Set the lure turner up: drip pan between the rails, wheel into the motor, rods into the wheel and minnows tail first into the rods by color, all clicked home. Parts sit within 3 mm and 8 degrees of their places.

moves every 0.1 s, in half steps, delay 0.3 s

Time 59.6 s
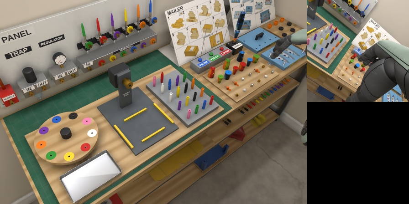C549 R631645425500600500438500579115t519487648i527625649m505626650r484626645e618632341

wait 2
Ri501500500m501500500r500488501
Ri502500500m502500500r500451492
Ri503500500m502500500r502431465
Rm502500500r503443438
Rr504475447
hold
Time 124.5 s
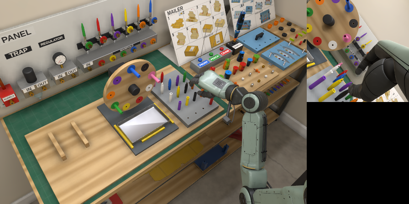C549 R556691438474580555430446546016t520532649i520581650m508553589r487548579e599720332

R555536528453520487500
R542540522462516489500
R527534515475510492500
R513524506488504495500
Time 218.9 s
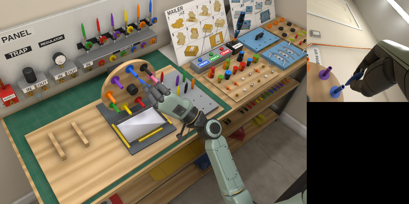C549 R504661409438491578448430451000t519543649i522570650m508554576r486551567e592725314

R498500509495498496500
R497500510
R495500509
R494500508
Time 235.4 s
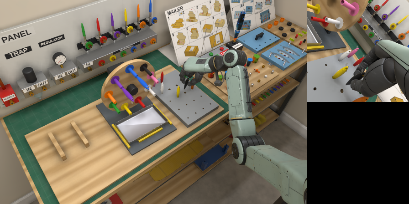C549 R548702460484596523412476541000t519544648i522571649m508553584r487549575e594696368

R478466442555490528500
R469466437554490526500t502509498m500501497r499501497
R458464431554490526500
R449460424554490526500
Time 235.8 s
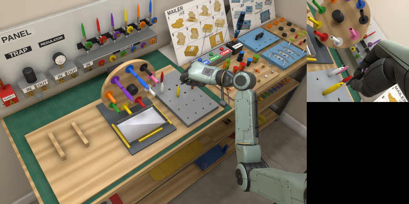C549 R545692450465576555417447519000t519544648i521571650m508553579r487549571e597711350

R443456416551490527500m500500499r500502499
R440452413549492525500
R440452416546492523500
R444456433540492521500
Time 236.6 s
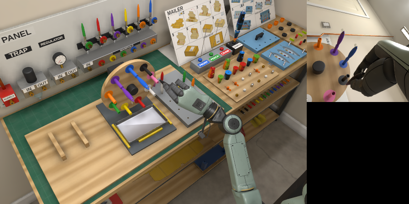C549 R522670419441506580441428462000t519544649i521571650m508554576r486552568e596725314

hold
R500500500
hold
hold
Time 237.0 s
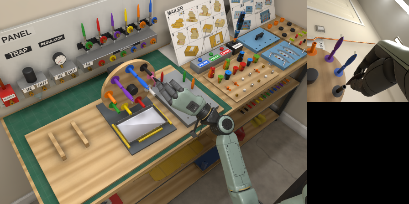C549 R517667417439497579445430455000t519544649i521571650m508554576r486552568e595725315

R500500503497500500500t503509497
R499502507496502499500
R497502510
R495500509
R494500508
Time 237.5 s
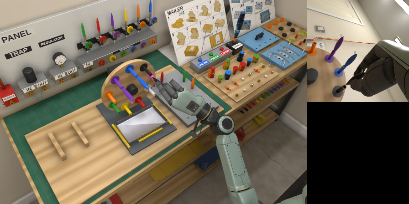C549 R517667417439497579445429455000t519544649i521571650m508554576r486552568e595725315

R494500508
R495500506
hold
hold
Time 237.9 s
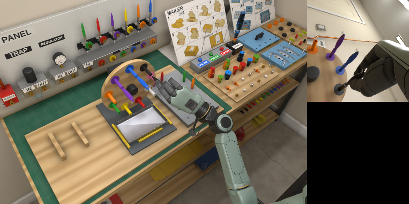C549 R516667420440498580445429457000t520544648i521571650m508554576r486552568e594725316

hold
R499500502t503514495i502487495m500500501
R499500504t503520493i503481493
R498500506
R495502509t503520492i503481493
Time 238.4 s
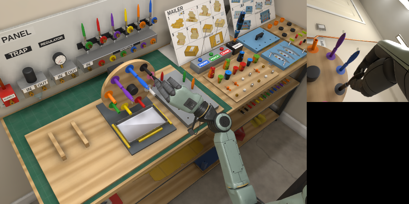C549 R515667420440498580445429457000t520544648i521571650m508554576r486552568e594724317

R491502514m500500499
R489500517
R490502518498502499500
R493506515
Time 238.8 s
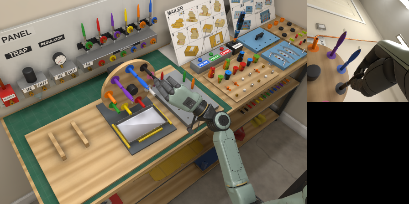C549 R514667422439498580445429456000t519545648i521570649m508554576r486552568e593724319

R495506509
R497504503
R501502498
R504500495
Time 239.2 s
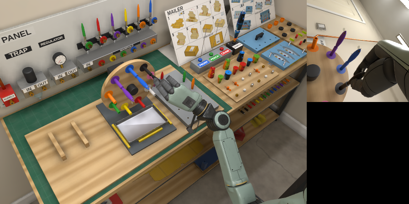C549 R514667422440498580445429457000t519545647i521570649m509554576r486552568e593724319

R504500495
hold
hold
hold
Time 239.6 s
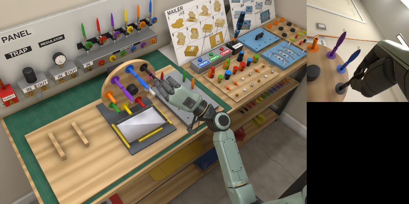C549 R514667421440499580444429457000t519545648i521570649m509554576r486552568e593724318

R496500505
R495500509
hold
hold
hold
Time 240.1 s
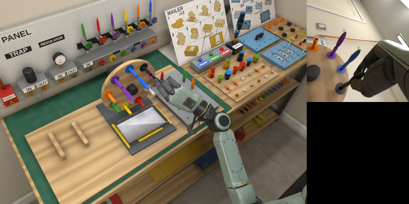C549 R514667421440499580444429457000t519545648i521570649m509554576r486552568e593724318

R495500506
R494500510
R494502510
hold
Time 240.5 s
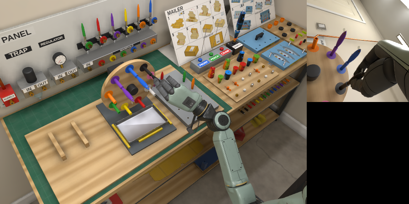C549 R514667422440499580444429457000t519545648i521570649m509554576r486552568e593724319

hold
R502504501t503525490i504476490
R508504494i505475490
R508502494t504526489i505474489
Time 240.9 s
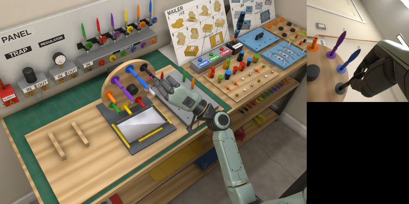C549 R514667422440499580445429457000t519545648i521570649m509554576r486552568e593724319

R503500500
R488496521t509522492i496479491
R476494538t513519494i501484494
R489500522t510522492i503481492
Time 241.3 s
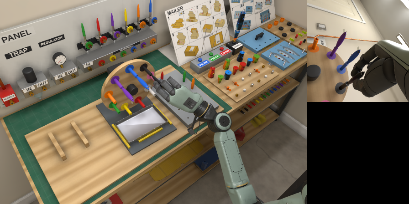C549 R515668421440499580444429457000t513547647i526568649m509554576r486552568e594724318

R500506503t511525491i504478491
R500508500t511526490i504477490
R496502505t510526490
Ri499477489
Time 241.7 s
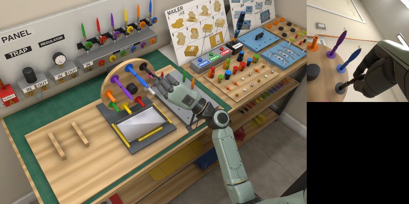C549 R514667423439499580445429457000t512545647i523568649m509554576r486552568e592723321

hold
hold
hold
R500502500t507521492i495479490
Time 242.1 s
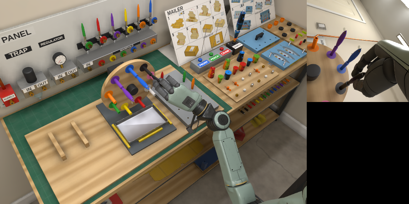C549 R514667422440499580444429457000t514547647i529567649m509554576r486552568e593724319

R501500496t508519493i495481491
R503498497t510517494i498482492
Rt514518494i503484494
Rt514517495i502485494
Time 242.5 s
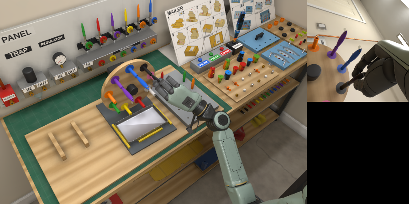C549 R513668422440499580444429457000t510547646i523568649m509554576r486552568e593724319

Rt513516495i502486494
Rt510512497i501489496
R503498500t503504499i500496499
R501500498t499500500i499500500
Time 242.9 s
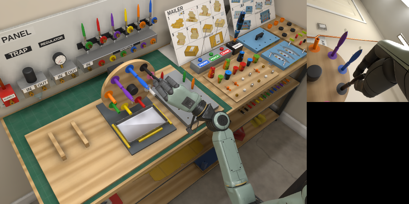C549 R513668422440499580444429457000t511546647i523568649m509554576r486552568e593724319

R505500494t500499500i500501500
R514500483500500500500
R535498467498500499500t501499500
R554500457493502499500t500497500i500501499
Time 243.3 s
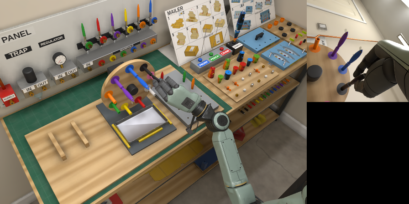C549 R513668422440499580444429457000t509545647i522570649m509554576r486552568e593724318

R570506470484508497500t503491500i499506499m500499504r500498503
R578512497474512494500t506489501i498509499m500499507r500497507
R576522534464512493500t507491501i498508500m500500507r500497508
R566526565458514491500t505495501i498503501m499500507r500499507
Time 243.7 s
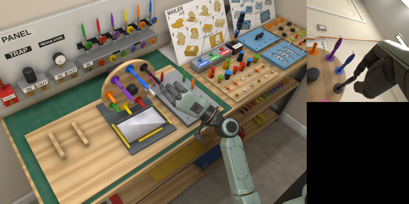C549 R522668415441503581443428461003t510542647i522575650m509554576r486552568e596726312

R559532586455518488500t503498501i499499501m499500507r500500505
R556538596451520487500m500500503
R550540596448522488500m500500503
R544540594445524488500t501500500i500499500r500500501
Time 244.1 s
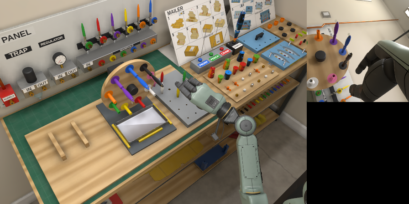C549 R538675424450529582435425487016t518532648i520583650m508553585r486549577e599726312

R535536589443522487500
R529532584445522485500
R524528577445522485500
R519528571445522485500
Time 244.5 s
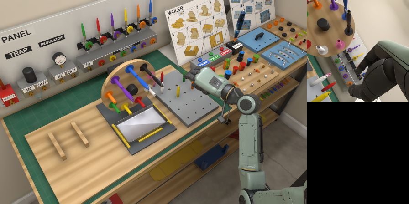C549 R549685445466564569430434527016t519532649i520581650m508552589r486549579e599721330

R516528565446522486500
R511530561449520486500
R509534555455518488500
R505538544462516489500
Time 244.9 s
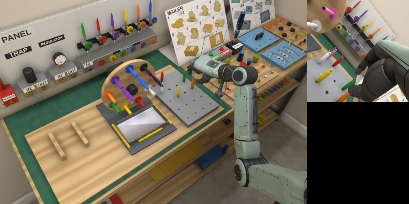C549 R556693460484590540432460561016t519532649i520581650m508552589r486549580e596709353

R503534528472510493500
R498524514487504497500
R498516506497502497500
hold
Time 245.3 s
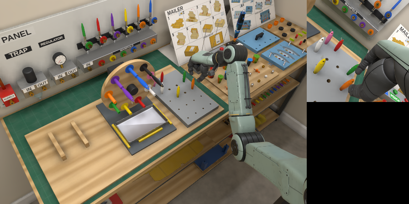C549 R559702470494599509439489579016t519532649i520581650m508552589r486549580e593694370

hold
hold
R500502500499500502500i500499500
R497520503494498501500t500503500i500495500
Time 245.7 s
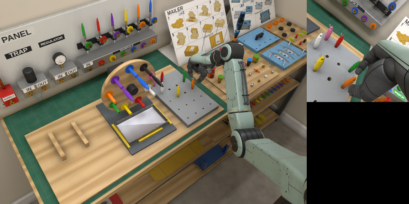C549 R558705471496600506440493580016t519532649i520581650m508552589r486549580e592691372

R495538506490498499500t500505500i501494500
R495542506490498499500i501494500
R499534502492500501500t500504500i501494500
R500518497t500504500i500494500
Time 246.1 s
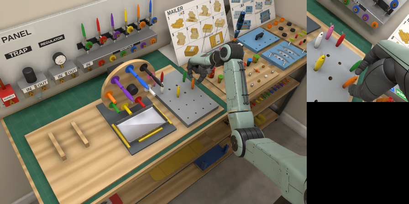C549 R558708471496600503440495580013t519533649i520578650m508552589r486549580e592691372

R500504497498500499500t500504500i501494500
Rt500504500i501494500
Rt500504500i501494500
Rt500503499i500496498
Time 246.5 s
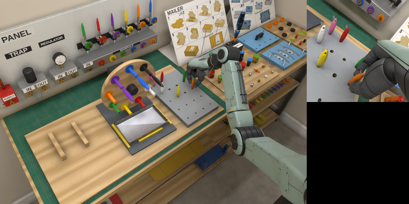C549 R558714472496600498440499580004t520539649i521571651m508553589r486549580e592690373

Rt501506498i501493497m500500498r500500498
R501492498502500501500t501511497i501490496m500500496r500500496
R499480494504498501500
R494464479513496503500t501511497i502490497m500500496r500500497
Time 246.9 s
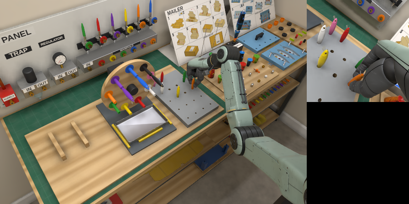C549 R558713472496600497439500580001t519539649i522568651m508553589r486549580e592690373

R490454463523492506500m500500496r500500497
R484456450535488508500m500500496r500500497
R482464443539486509500m500500496r500501497
R480472436541484511500m500500496r500501497
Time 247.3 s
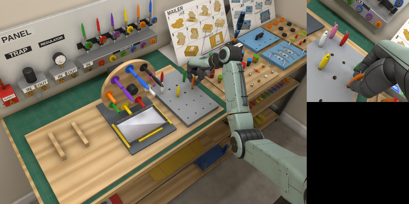C549 R557708469494600505438493578000t519541649i522568650m508553584r486549575e592692371

R477476431545484512500
R472478424549482513500m500501497r500501497
R466480419551480514500
R461482418552480515500
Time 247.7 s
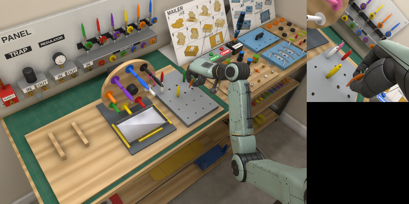C549 R552700457485593534431466564000t519541649i522568650m508553579r486550571e594706356

R454482415552480515500t502510497m500500499r500501498
R447482411554480514500
R440484413551482514500
R438486422544484513500
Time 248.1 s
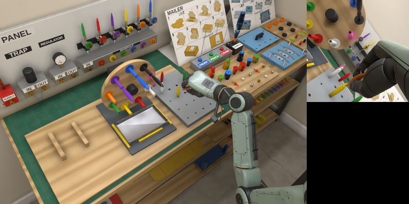C549 R544694441470571563429439535001t519541649i522568650m508554577r486551568e596720332

R437486426541486511500
R434488429538488511500
R430490431534488510500
R425490434531488510500
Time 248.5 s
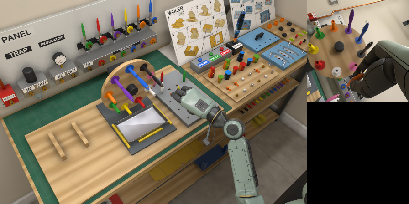C549 R530689423456542579433426502001t520541648i522568650m508554576r486552567e598726309

R422490437529488509500
R419492438526488506500
R417492441525490505500
R413492445523490506500
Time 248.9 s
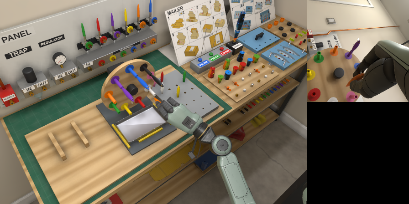C549 R514685408447518583439424477001t520541648i522568650m508554576r486552567e600727298

R414494459520492507500
R420496475517492504500
R439496488512494502500
R464496499507496501500
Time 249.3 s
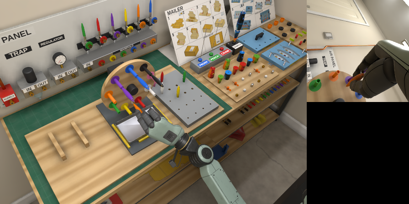C549 R496683395441500581445427460001t520541648i522568650m508554576r486552567e599727298

R483498504
hold
hold
hold
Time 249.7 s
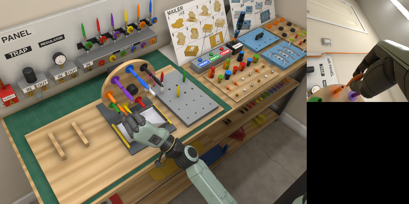C549 R484682393439493579447429453001t520541648i522568650m508554576r486552567e594727303

hold
R500500503498500499500
R498500506497498497500
R496500507497496497500
R498502509497496497500
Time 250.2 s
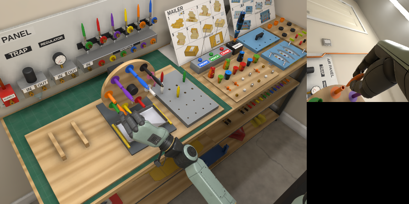C549 R484682393438493579447429452001t520541648i522568650m508554576r486552567e593727304

R495500509
R494498508
R494498508
R495500509
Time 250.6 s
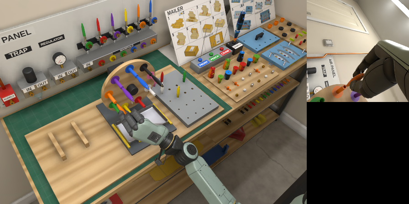C549 R483682395437496577447429453001t520541648i522568650m508554576r486552567e592726305

hold
R499500502
hold
hold
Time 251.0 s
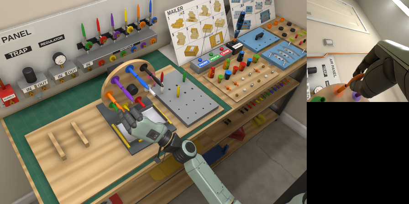C549 R482682397436496577447429453001t520541648i522568650m508554576r486552567e591726307

R499500502t503512496i501487495r500500501
R497502503t504519493i503480492m500500501
R498502506t504522492i504479491
R496500507i504479491m500501500
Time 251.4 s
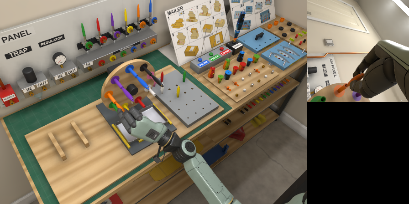C549 R482682397437496577447429453001t520541648i522568650m508554576r486552567e591726307

R493500512m500500499
R492502516i502479491
R492502516
hold
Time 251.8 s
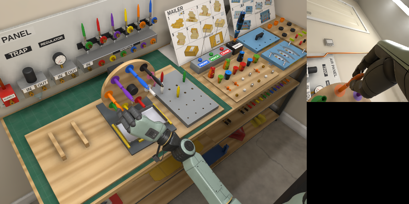C549 R481682398436496577447429453000t521542648i524567650m508554576r486552568e590726308

R495504509
R499502504t501520493i502478491r500500499
R500500500
R503500497
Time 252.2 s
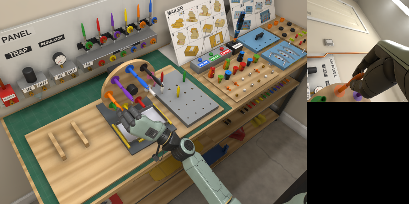C549 R481682398436496577448429452000t521542648i523567650m508554576r486552568e589726309

hold
hold
hold
R499500504
